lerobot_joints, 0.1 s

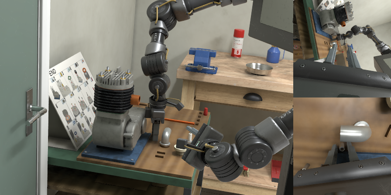R joints 66 29 -117 88 -50 -20 -17, 436 -242 830, 0 0 -100, 28 96 0, 28. L joints 55 45 -97 64 3 67 -69, 536 224 1031, 1 -100 -9, -53 -8 84, 30. Torso joints 932. Base. Camera 1110 1360 1542, -35 -89 -31, -94 34 8
{"right_j1.pos": 65.6, "right_j2.pos": 28.6, "right_j3.pos": -117.0, "right_j4.pos": 87.6, "right_j5.pos": -50.2, "right_j6.pos": -19.8, "right_j7.pos": -16.8, "right_grip.pos": 25, "left_j1.pos": 54.6, "left_j2.pos": 44.8, "left_j3.pos": -96.5, "left_j4.pos": 64.4, "left_j5.pos": 2.8, "left_j6.pos": 66.9, "left_j7.pos": -69.4, "left_grip.pos": 27, "t1.pos": 931.7, "forward.pos": 0.0, "left.pos": 0.0, "turn_left.pos": 0.0}

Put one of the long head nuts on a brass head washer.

{"right_j1.pos": 65.5, "right_j2.pos": 29.0, "right_j3.pos": -116.9, "right_j4.pos": 87.9, "right_j5.pos": -49.6, "right_j6.pos": -20.0, "right_j7.pos": -17.1, "right_grip.pos": 0, "left_j1.pos": 54.6, "left_j2.pos": 44.8, "left_j3.pos": -96.5, "left_j4.pos": 64.4, "left_j5.pos": 2.8, "left_j6.pos": 66.9, "left_j7.pos": -69.4, "left_grip.pos": 27, "t1.pos": 931.7, "forward.pos": 0.0, "left.pos": 0.0, "turn_left.pos": 0.0}
